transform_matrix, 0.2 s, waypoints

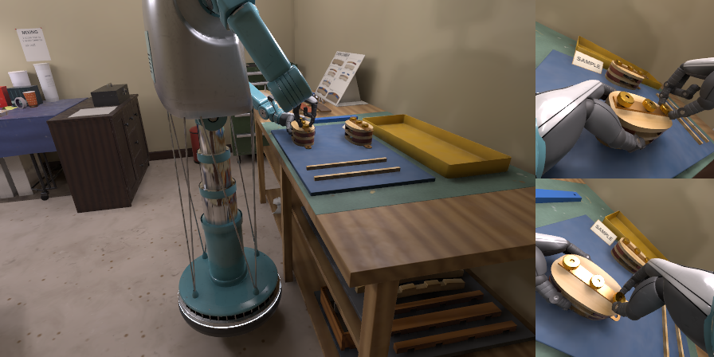R 323 -133 952, 0 1 -100, 96 -28 0, 10, tips 16 29 124, 15 64 126, 6 45 63. L 340 -61 901, -25 -92 -31, -97 24 6, 70, tips 16 -4 125, 22 -91 125, 5 -88 125. Base. Camera -218 -1164 1266, 32 85 -41, 93 -37 -5
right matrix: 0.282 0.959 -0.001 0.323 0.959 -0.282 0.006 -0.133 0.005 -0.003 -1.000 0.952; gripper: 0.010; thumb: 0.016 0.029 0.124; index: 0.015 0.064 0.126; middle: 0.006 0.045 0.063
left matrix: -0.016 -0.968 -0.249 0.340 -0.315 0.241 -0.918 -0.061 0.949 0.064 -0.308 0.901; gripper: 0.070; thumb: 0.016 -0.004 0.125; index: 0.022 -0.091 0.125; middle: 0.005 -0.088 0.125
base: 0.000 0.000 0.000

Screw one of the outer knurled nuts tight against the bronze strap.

right matrix: 0.297 0.955 0.001 0.322 0.955 -0.297 0.000 -0.132 0.000 0.001 -1.000 0.952; gripper: 0.000; thumb: 0.017 0.039 0.121; index: 0.017 0.052 0.123
left matrix: -0.006 -0.968 -0.252 0.340 -0.318 0.241 -0.917 -0.061 0.948 0.074 -0.309 0.900; gripper: 0.055; thumb: 0.020 -0.027 0.124; index: 0.022 -0.073 0.125; middle: 0.002 -0.085 0.125
